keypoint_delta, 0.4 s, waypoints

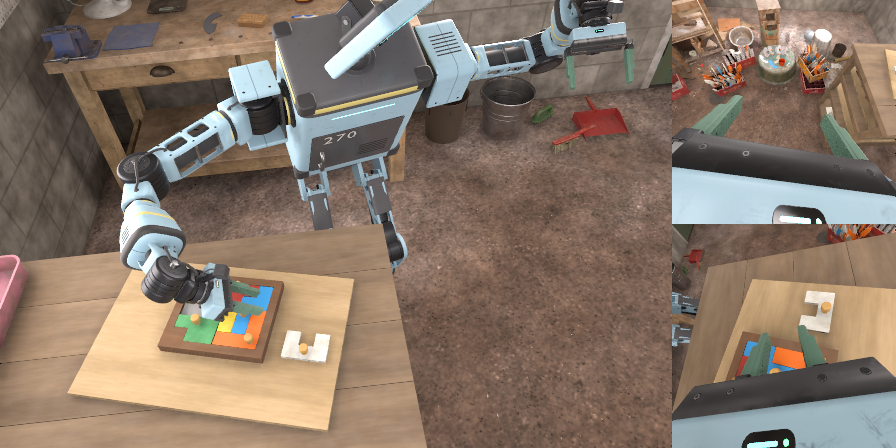R -237 952 656, 71 68 18, 24 1 -97, 38. L 559 708 1058, 1 62 -78, -99 13 9, 110. Base. Camera 1078, -5 74 68, 100 6 0

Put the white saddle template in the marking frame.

R550531459519500459490500455 L500500500 B500500500
